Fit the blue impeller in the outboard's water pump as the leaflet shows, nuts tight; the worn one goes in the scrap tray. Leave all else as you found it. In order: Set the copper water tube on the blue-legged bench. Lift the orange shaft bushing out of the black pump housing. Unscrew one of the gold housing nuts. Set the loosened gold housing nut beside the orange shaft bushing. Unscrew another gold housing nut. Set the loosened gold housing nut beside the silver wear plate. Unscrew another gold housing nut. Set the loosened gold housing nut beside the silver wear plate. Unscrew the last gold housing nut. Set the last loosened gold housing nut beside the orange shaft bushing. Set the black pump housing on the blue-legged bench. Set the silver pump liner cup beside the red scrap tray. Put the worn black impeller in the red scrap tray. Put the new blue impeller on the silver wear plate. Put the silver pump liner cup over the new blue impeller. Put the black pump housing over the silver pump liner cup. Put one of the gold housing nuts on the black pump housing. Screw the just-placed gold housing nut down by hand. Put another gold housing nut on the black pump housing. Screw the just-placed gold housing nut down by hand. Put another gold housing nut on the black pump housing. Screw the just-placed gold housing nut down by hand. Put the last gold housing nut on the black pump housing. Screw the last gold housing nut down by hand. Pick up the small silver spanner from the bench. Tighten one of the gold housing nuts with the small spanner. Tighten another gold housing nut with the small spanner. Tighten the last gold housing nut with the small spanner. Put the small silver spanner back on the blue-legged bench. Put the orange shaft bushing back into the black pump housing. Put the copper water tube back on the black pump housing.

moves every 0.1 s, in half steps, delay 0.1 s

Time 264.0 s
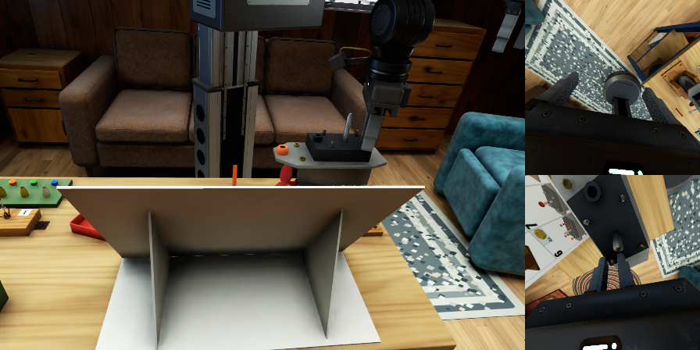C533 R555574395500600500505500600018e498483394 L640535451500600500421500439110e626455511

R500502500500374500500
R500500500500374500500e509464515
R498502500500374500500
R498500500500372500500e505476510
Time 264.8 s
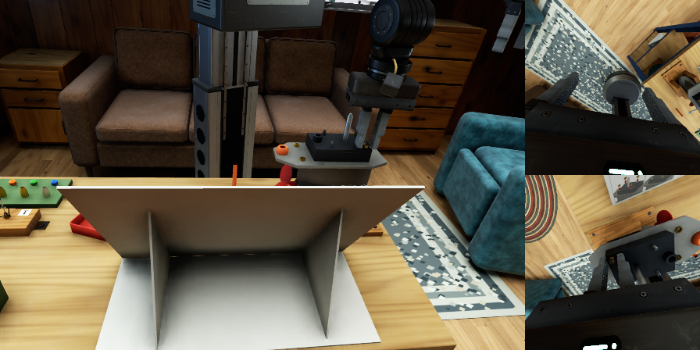C533 R554574395500600500403500477018e500476398 L640535451500600500421500439110e626455511

R500502500500374500500e498494500
R500502500500372500500e498496500
R500502500500372500500
R500502500500372500500e496494500
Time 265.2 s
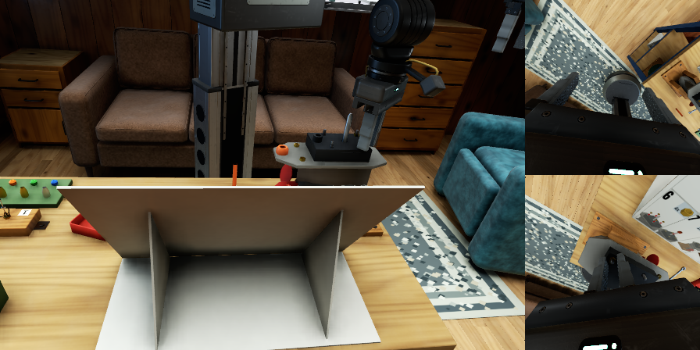C533 R554574395500600500455500411018e500475398 L640535451500600500421500439110e626455511

R500500500500372500500e496496498
R498502500500374500500e496498498
R500502500500374500500e498494500
R500502500502374500500e498496500
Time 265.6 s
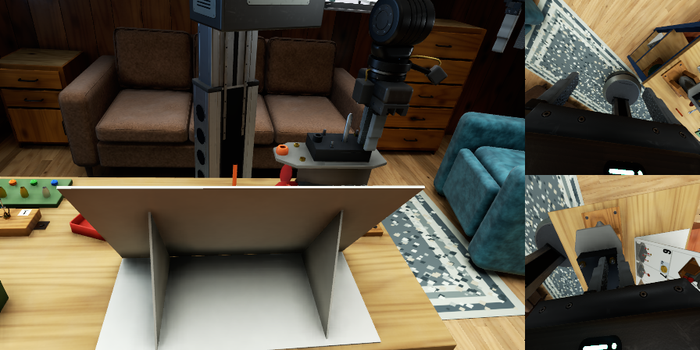C533 R554574395500600499530499405018e500475398 L640535451500600500421500439110e626455511

R500502500502372500500e498496500
R500502500500372500500
R500502500500372500500
R500502500500380500483
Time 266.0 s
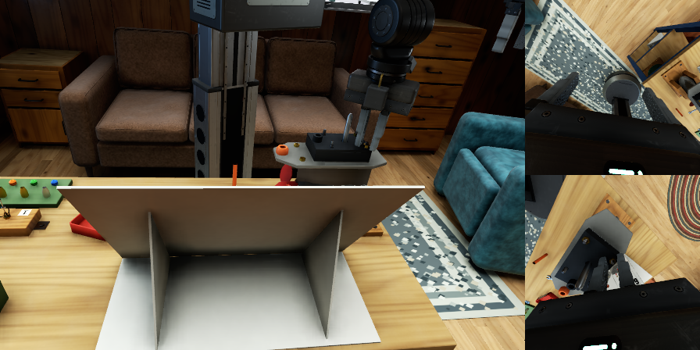C533 R555574395500600500596500471018e501473399 L640535451500600500421500439110e626455511

R500502500500420500500
hold
hold
R500502500500508500500
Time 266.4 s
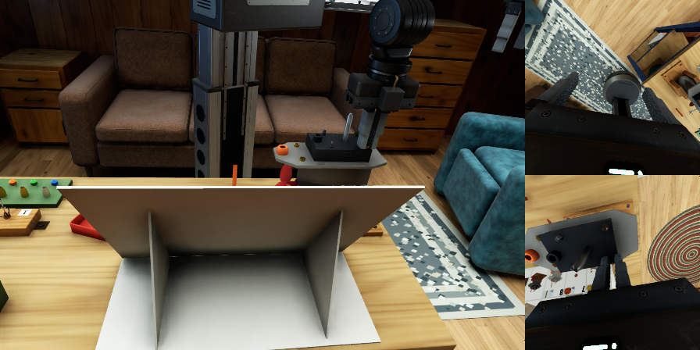C533 R555574395500600500599500517010e502471400 L640535451500600500421500439110e626455511

R500502500500548500500
R500502500500594500500
R500502500500620500500
R500502500500626500500
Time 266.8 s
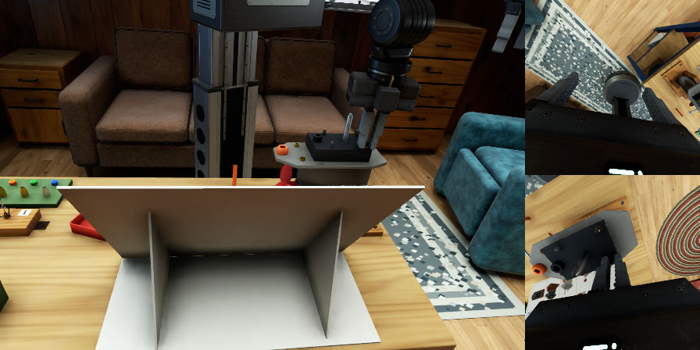C533 R555574395500600500599500486010e501473399 L640535451500600500421500439110e626455511

R500502500500628500500
R500502500500628500500
R500502500500626498500
R500502500500626498500
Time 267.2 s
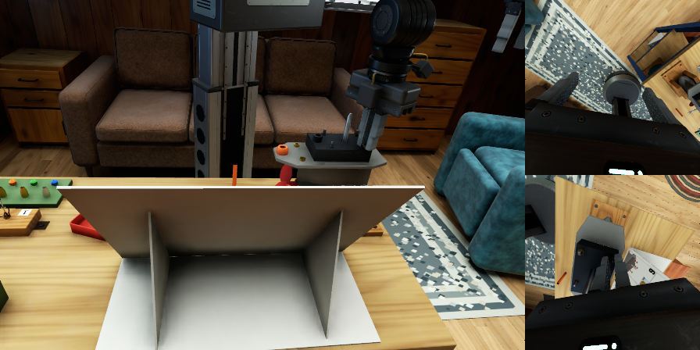C533 R555574395500600500553500415010e499479396 L640535451500600500421500439110e626455511

R500502500500626500500
R500502500500626500500e498510496
R498502500500628500500e500498500
R500502500500626500500e500490502
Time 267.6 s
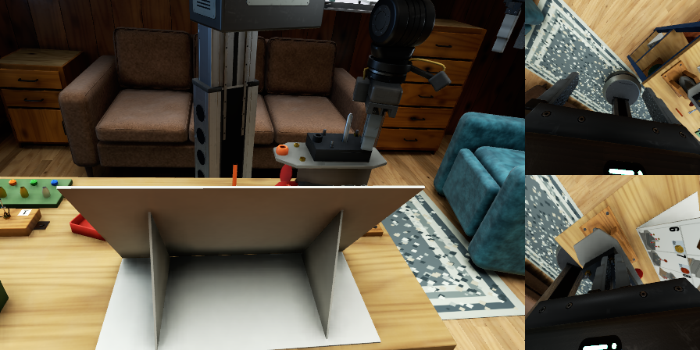C533 R555574395500600500459500409010e497484394 L640535451500600500421500439110e626455511

R498502500500626502500e502496502
R498502500500628502500e502496502
R498502500500626500500e500498500
R500502500500628500500e500490502
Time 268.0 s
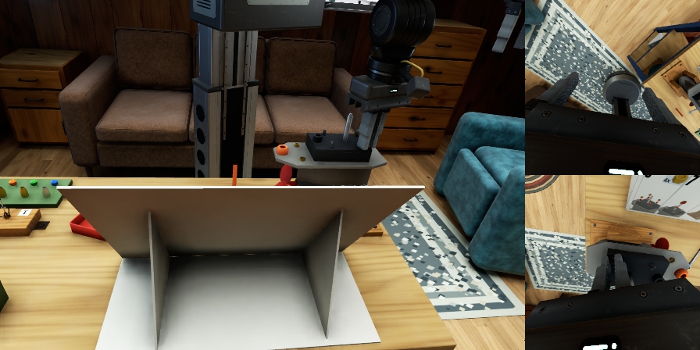C533 R555574395500600500404500473010e497485394 L640535451500600500421500439110e626455511

R500502500500626500500
R498502500500626502500e502496502
R498502500500628502500e502496502
R498502500500626500500e500488502
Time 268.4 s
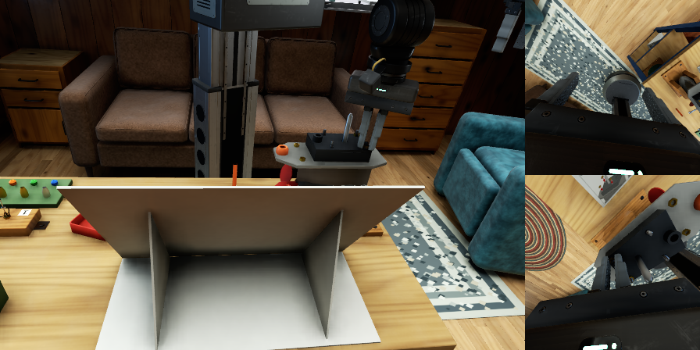C533 R555574395500600500417500556010e497485394 L640535451500600500421500439110e626455511

R500502500500628500500
R498502500500628500500e498494500
R498502500500628500500e500492502
R498502500500620500510e500488502
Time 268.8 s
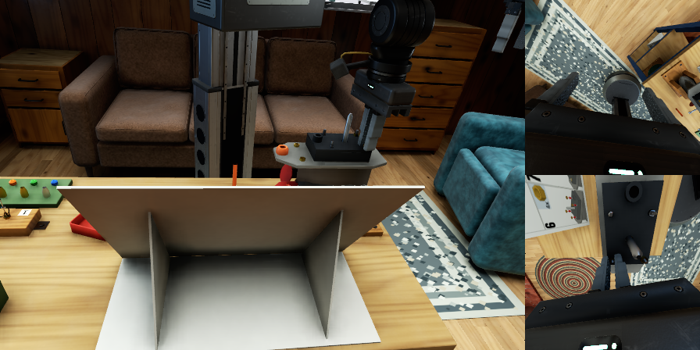C533 R555574395500600500479500598010e497485394 L640535451500600500421500439110e626455511

R498502500500580500508
hold
hold
R500502502500492500500
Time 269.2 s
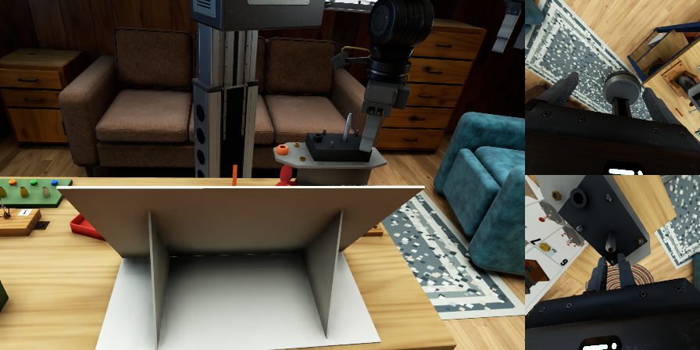C533 R554575395500600500535500594018e497485394 L640535451500600500421500439110e626455511

R502502502500452500500
R502502502500406500500
R500500500500378500500e509464513
R500500500500372500500
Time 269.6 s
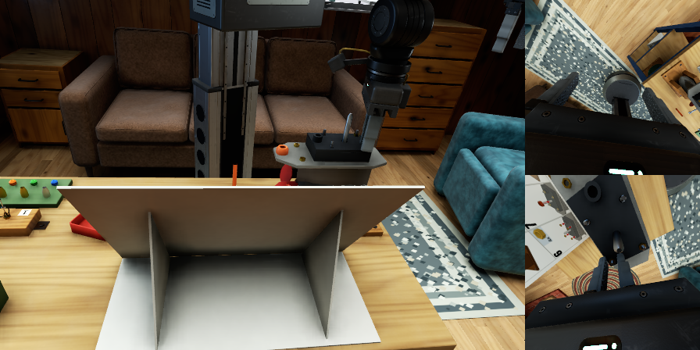C533 R555575395500600500494500600018e498481395 L640535451500600500421500439110e626455511

R498500500500374500500
R500502500500374500500
R500502500500374500500
R500502500500372500500
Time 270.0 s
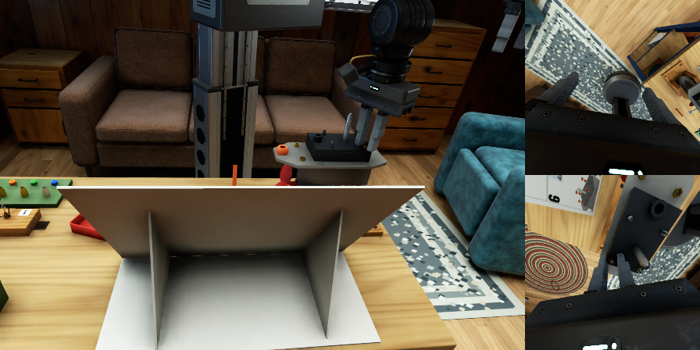C533 R554574395500600500427500568018e499478397 L640535451500600500421500439110e626455511

R498502500500374500500e500488504
R500500500500374500500e498496500
R500502498500374500500e496498498
R500502500500372498500e498494500
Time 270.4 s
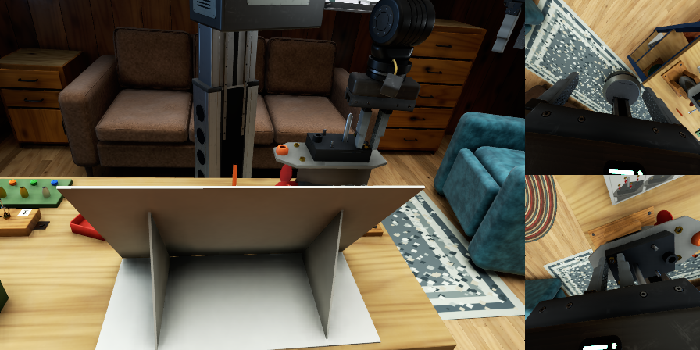C533 R554574395499600500401500489018e500476398 L640535451500600500421500439110e626455511

R500502500500372498500e498494500
R500502500500372500500e496498498
R500502500500374500500e498496500
R500502500500374500500e500494502
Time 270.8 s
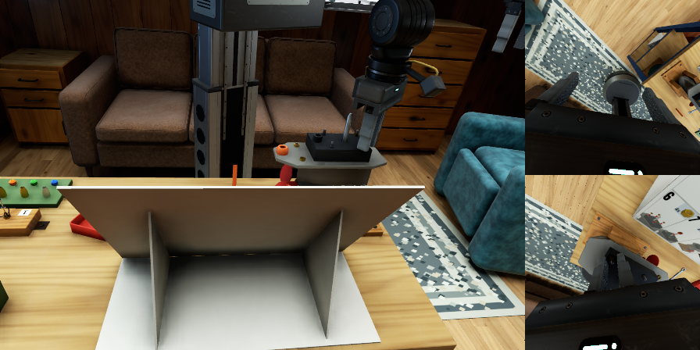C533 R554574395500600500455500411018e500476398 L640535451500600500421500439110e626455511

R500502500500372500500e496492500
R500502500500374500500e498496500
R500502500500374500500e498496500
R500502500500374500500e498496500
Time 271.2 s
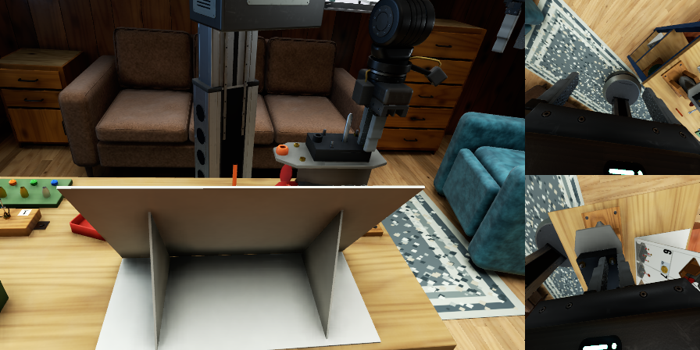C533 R554575395500600500539500408018e500476398 L640535451500600500421500439110e626455511

R500502500500372500500
R500502502500372500500
R500500502500374500500
R498500500500382500483
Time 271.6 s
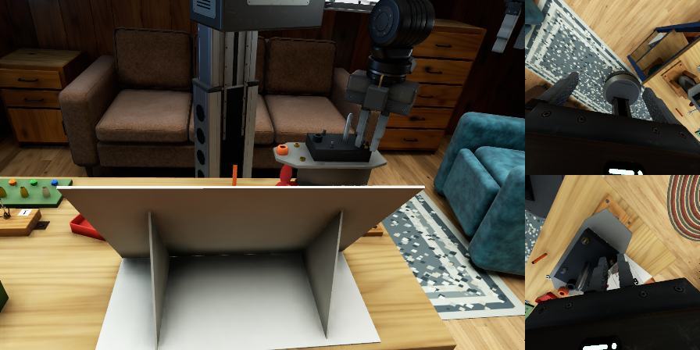C533 R555575395500600500596500471018e501472400 L640535451500600500421500439110e626455511

R498502500500422500500
R500502500500466500500
hold
hold
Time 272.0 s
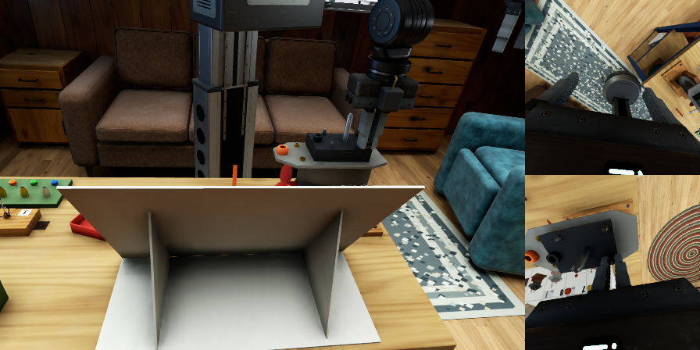C533 R555574395500600500599500517010e502470401 L640535451500600500421500439110e626455511

hold
R500502500500548500500
R500502500500596500500
R500502500500624500500
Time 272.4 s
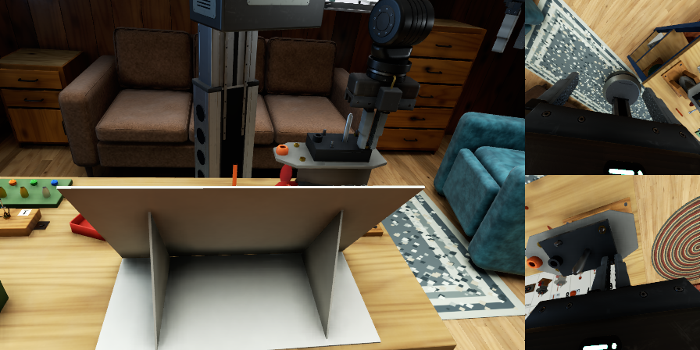C533 R555574395500600500599500486010e501472400 L640535451500600500421500439110e626455511

R500502500500626500500
R498502500500628498500
R498502500500628498500
R498502500500626500500
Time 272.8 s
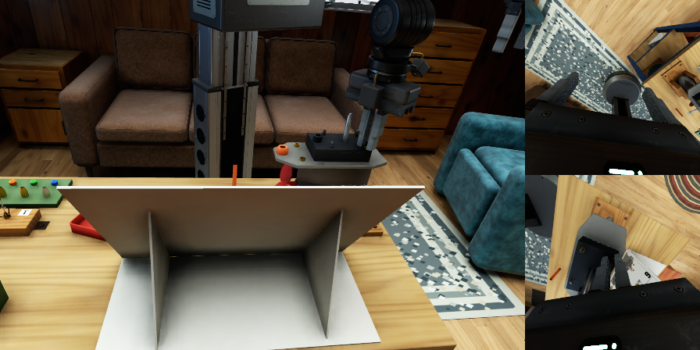C533 R555574395500600500553499415010e499478396 L640535451500600500421500439110e626455511

R498502500500628500500
R498502500500626500500
R498502500500628500500
R498502500500626500500e496506496
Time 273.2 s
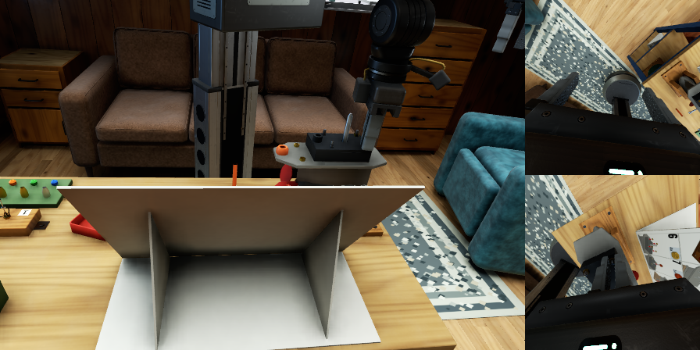C533 R555574395500600500480500402010e498483395 L640535451500600500421500439110e626455511

R498502500500626500500
R498502500500628500500e500490502
R498502502500628500500e500490502
R498502502500628500500e500490502
